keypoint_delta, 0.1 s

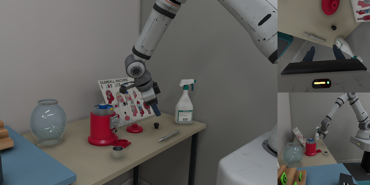R 81 233 878, 41 80 44, -13 -43 89, 60. Camera 372, 1 19 98, 100 -3 0

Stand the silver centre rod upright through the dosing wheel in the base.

R521519503522487505480509501
